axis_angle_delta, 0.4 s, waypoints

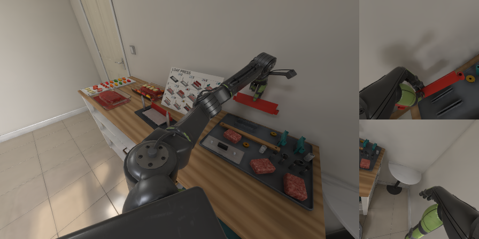R 282 -287 365, 0 0 -100, 100 0 0, 96, tips 15 -12 123, 21 106 124, 4 106 125, -13 107 122, -28 104 102. L 640 506 193, -1 2 -100, -87 -49 0, 0, tips 14 -39 124, 24 -52 126, 6 -54 125, -10 -42 56, -22 -41 51. Base. Head 71 37. Camera 51 82 500, 26 75 -61, 94 -33 0

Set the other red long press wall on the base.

right position: 0.0 0.0 0.0
left position: -8.8 3.9 9.9; rotation: -0.70 0.29 -0.65 0.6; gripper: 0.0; thumb: 0.1 -1.0 -0.3; index: -0.2 0.6 -0.2; middle: 0.0 0.4 -0.2; ring: 0.0 0.0 0.0; little: 0.1 0.0 0.0
base: 0.0 0.0 0.0
